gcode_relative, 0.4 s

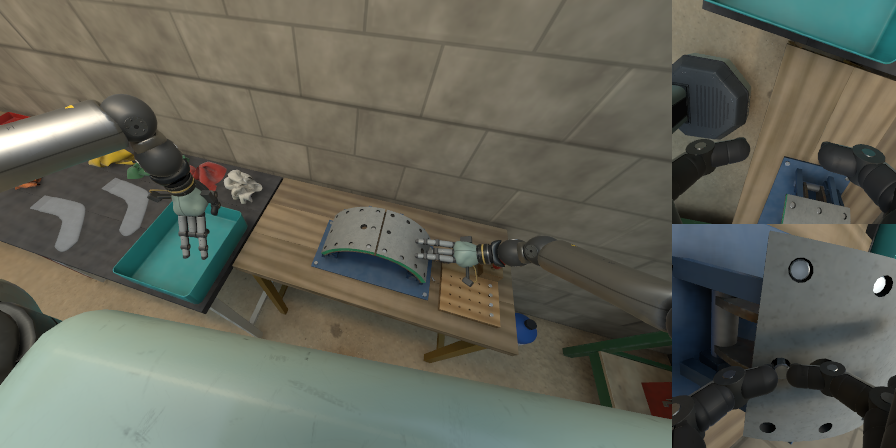R 533 -226 918, 10 81 -58, -18 59 79, 5, tips 0 -14 129, 23 86 142, 0 10 131, -23 87 141. L 434 413 1094, 0 -1 -100, 99 10 0, 45, tips 0 33 129, 23 -103 129, 0 -31 131, -23 -102 130. Base. Head 10 56. Camera 125 13 1649, 55 10 -83, 17 -98 0

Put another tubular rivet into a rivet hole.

T1 G91 G1 X1.0 Y6.4 Z-5.0 A0.0 B0.0 C0.0 S0.6
T2 G91 G1 X0.0 Y0.0 Z0.0 A0.0 B0.0 C0.0 S45.3
